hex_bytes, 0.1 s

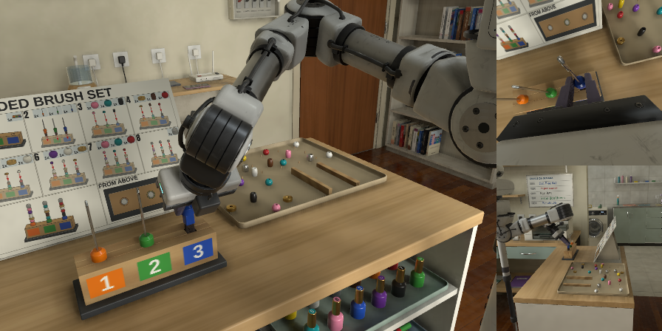R -112 311 570, -32 72 61, 89 1 46, 21. Base. Camera 426, -1 39 92, 100 3 0

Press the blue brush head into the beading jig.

7E47FD8227F87FC808EA7800800800
